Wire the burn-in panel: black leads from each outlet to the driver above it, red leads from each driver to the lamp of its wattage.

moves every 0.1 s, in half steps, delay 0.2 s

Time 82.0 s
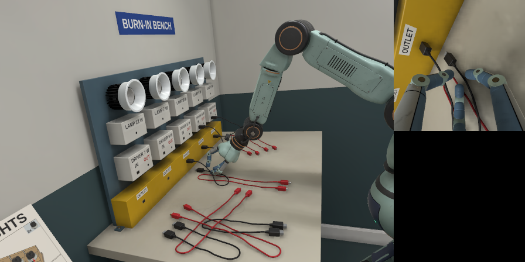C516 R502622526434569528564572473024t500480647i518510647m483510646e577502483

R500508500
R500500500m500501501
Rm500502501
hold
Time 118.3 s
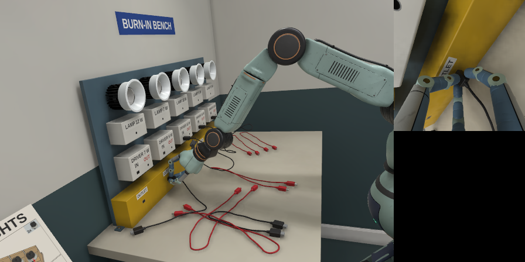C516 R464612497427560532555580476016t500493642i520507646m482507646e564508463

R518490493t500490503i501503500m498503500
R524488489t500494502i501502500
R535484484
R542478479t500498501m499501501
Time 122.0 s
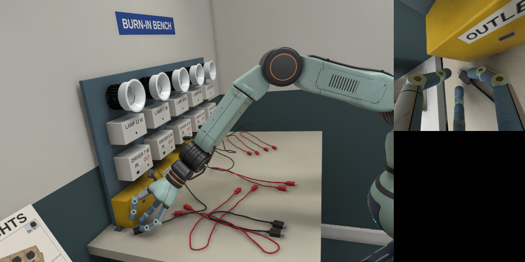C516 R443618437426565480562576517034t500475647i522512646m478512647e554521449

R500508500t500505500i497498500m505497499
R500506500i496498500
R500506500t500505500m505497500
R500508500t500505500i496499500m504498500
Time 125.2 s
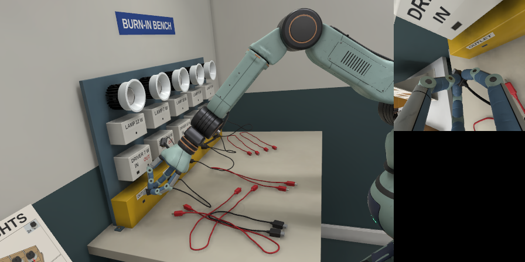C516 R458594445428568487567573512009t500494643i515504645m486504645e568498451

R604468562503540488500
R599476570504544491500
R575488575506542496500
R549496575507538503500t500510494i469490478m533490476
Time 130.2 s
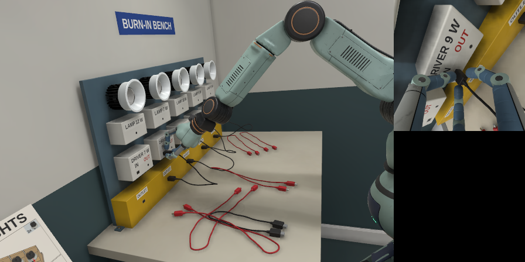C516 R465586496428558538552581474028t500482644i522510645m479511646e575493459

R544480479t500500501i497499501m503499501
R550486469496502498500t500504499i495497498m506497498
R554494455495502496500t500501500i498499500m502499500
R552512439492506492500
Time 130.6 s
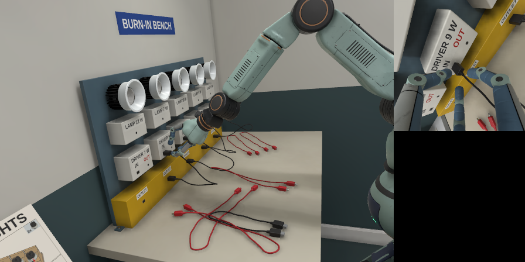C516 R472582493428558538552582475033t500476646i521512647m478513647e580487457

R551532422491512490500t500499501
R541548413490518487500
R533558412488520486500
R526564413489522485500
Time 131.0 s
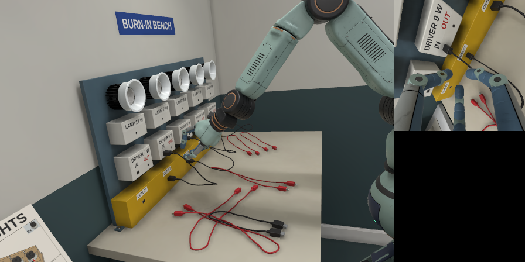C516 R484585480432563538554578468029t500477646i519511646m481511647e586482452

R518564416492524483500
R509564423492522483500
R497560436494520484500
R486548457494518489500
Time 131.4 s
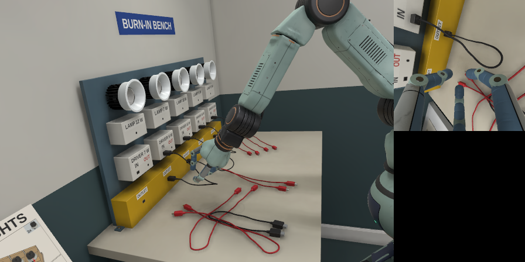C516 R490596463444571543555570455029t500478647i519511646m480511647e579486443

R477538477493514495500
R477524492
R482512501500502500500
R488504503
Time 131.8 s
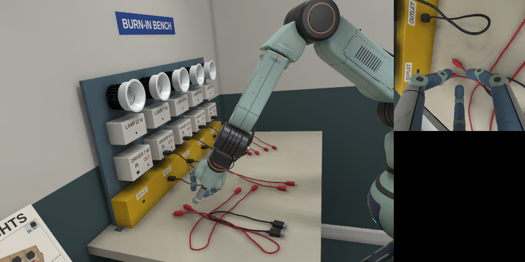C516 R488609451458578546553562443029t500478647i519511646m480511647e570495437

R495502502499500502500
hold
hold
R489512517505500504500
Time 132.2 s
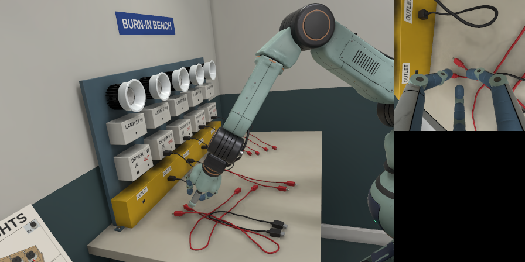C516 R485611451459578547552562442029t500478647i519511646m480511647e568498436

R476526536511500509500
R471530544512498512500
R472530540511498511500
R484528523508498508500
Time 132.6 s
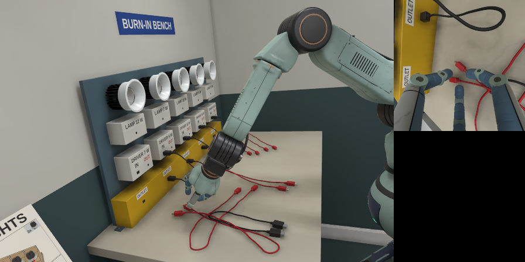C516 R482613455456575550550566444029t500478647i519511646m480511647e565501437

R495526507
R500522500
R502516501t500506500i496498500m505497500
R502510501
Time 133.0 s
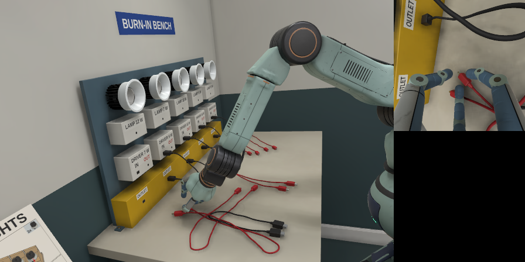C516 R478619461452570553547572449029t500478647i519511646m480511647e561507438

R500508500t500506500i496498500
R499508502t500506500i496497500m505498500
R499508502t500505500i496497500m504499500
R499508502t500505500i496498500m504499500
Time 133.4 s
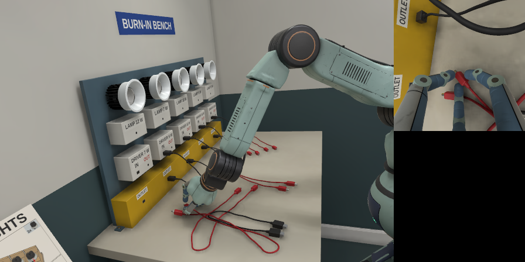C516 R479622460451569553547572449019t500483647i516509647m485508646e560508438

R497508501t500503498i496499498m504500498
R500508500t500509495i487495493m512495493
R500510500t500516490i478490486m521491486
Rt500519488i473488481m526488481
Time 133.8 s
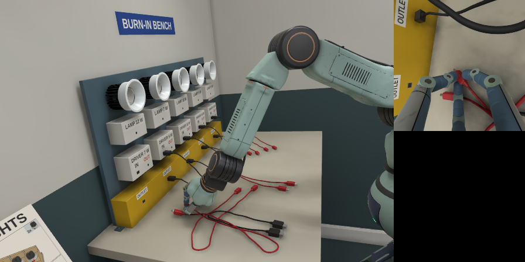C516 R479622461451569553547572449011t500488647i514505647m488505646e560509438

R500506500t500521487i472487480m527488480
R500502500m527488480
R499498502499498497500
R501500507499486497500
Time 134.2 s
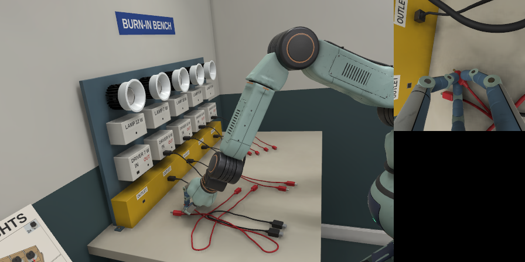C516 R479623461451569553547572449006t500491644i513504645m489502645e559509438

R503500512500472500500
R506500518500464500500
R505502519500462500500
R505502519500462500500
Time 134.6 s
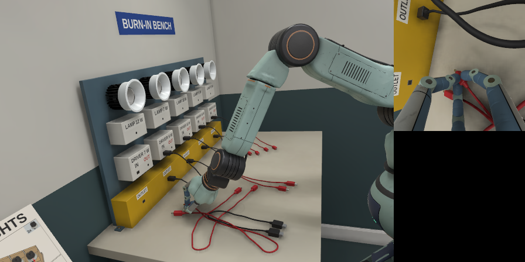C516 R479622462446569548552572455005t500494643i513504645m489503645e561507441

R504502517498464499500
R504502517498464499500
R503502519500464500500
R503504512500478500500
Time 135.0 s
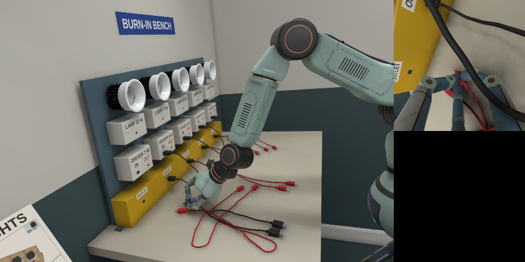C516 R479622465435569531563572471004t500494643i513504645m489503645e564504448

Rt500516489
Rt500509494i479491487m520492487
Rt500495500i494500496m505501497
Rt500485503i505506501m493508501
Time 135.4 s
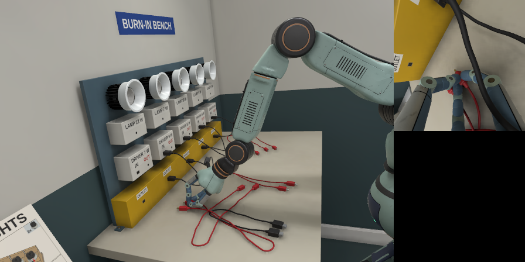C516 R480622467430569520566572481004t500494643i513504645m489503645e565503453

Rt500483504i507508502m492509502
Rt500485503i508508502m491509502
Rt500495501i507507502m493508502
Ri507507502m494507502
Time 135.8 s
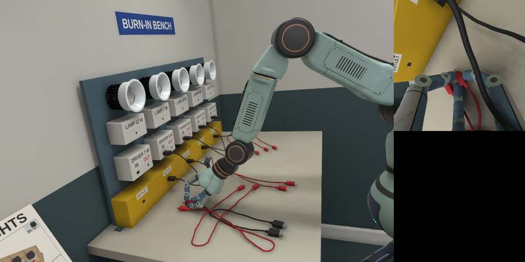C516 R480623467430569520567572481018t500482646i515507645m485507645e565503453

Ri506507502m495507502
R500500500t500501500m495507502
R500494500i505507502
R500486500m496506502
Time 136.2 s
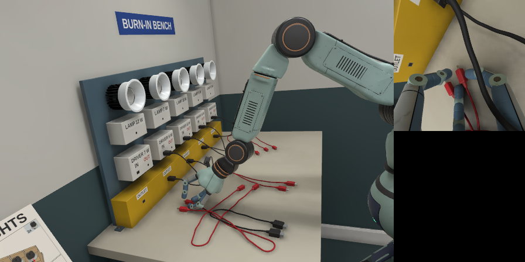C516 R480622467430569520566572481028t500477647i519509646m481510646e565503453

R500476500
R500466500i499500500m501499500
R502464496i497496499m503496499
R508472477500496500500i496496499
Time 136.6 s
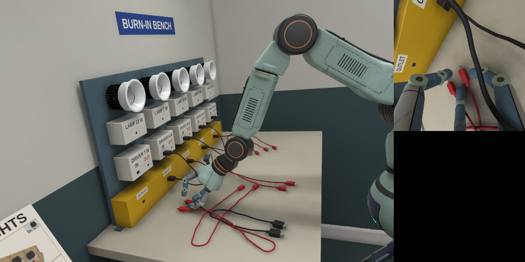C516 R480619467430569520567572481037t500477647i523516647m477516647e567500453

R517484459501494498500m503497499
R521490450500494500500i498498500
R522490448500492500500
R522490448500492500500
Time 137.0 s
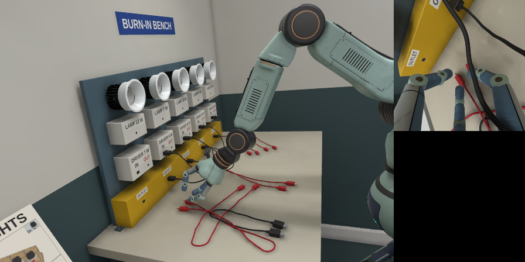C516 R481613464430569518567572483032t500477647i521513647m479513647e571495451

R520492452498494499500
R513496469498496499500
hold
hold
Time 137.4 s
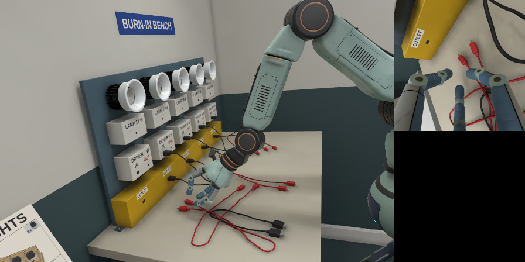C516 R486611451429569514568572486029t500477647i519511647m481512646e573492447

hold
hold
hold
R475504513500508500500
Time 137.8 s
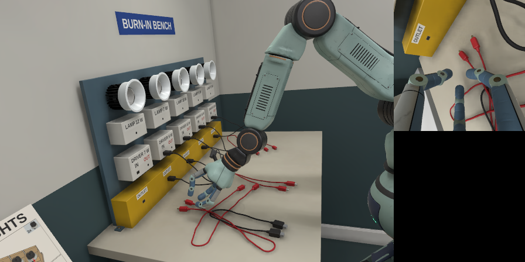C516 R487611450430570514568572487029t500477647i519511647m481512646e574492446

R452508527500516500500
R443512532500518500500
R447514532500518500500
R470522520
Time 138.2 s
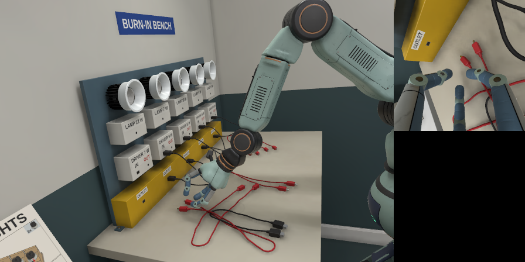C516 R483611452430570517568572484029t500477647i519511647m481512646e571494446

R491530507
R500530500
R500526500
R500520500
